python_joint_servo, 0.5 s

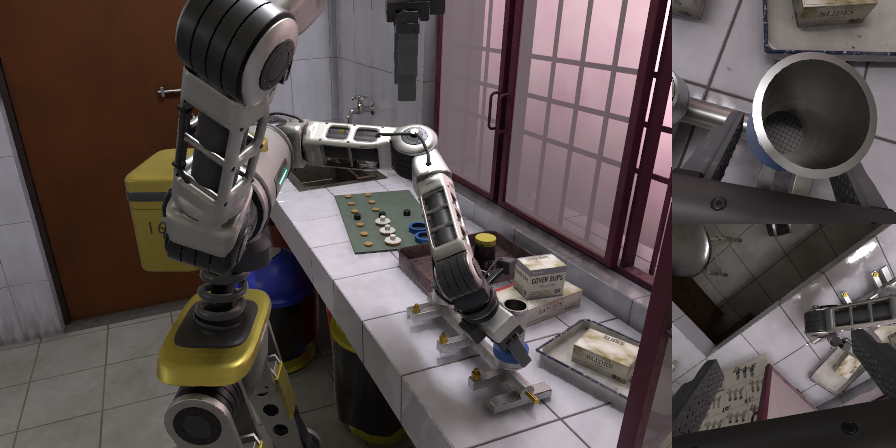R joints 160 31 -110 84 -33 115 -125, 303 -157 1396, 0 0 -100, 0 100 0, 110. L joints 90 -9 -117 76 -115 79 121, 497 -41 915, 50 26 -83, 46 -89 0, 67. Torso joints 468. Base. Camera 267 -850 1506, -7 91 -40, 100 6 -4
right.servo_j([2.785, 0.540, -1.920, 1.459, -0.575, 2.006, -2.181])
right.gripper.move(0.110)
left.servo_j([1.575, -0.150, -2.049, 1.326, -2.010, 1.372, 2.110])
left.gripper.move(0.067)
torso.move(0.468)
base.move(0.000, 0.000, 0.000)

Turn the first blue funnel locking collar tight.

right.servo_j([2.786, 0.539, -1.920, 1.458, -0.574, 2.006, -2.180])
left.servo_j([1.527, -0.237, -2.015, 1.142, -1.936, 1.494, 2.222])
left.gripper.move(0.052)
